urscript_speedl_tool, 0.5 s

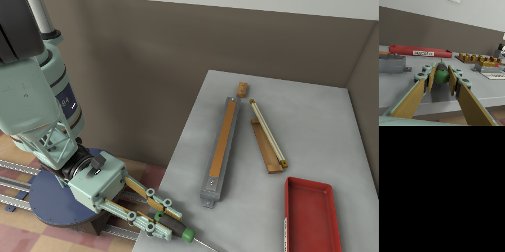R -53 568 286, 86 8 -50, -50 0 -86, 32. Camera 600, 0 68 73, 100 1 0

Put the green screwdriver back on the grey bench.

speedl(in_tool([-0.021, 0.001, 0.002, 0.00, 0.00, 0.00]), a=5)
rq_move(255)
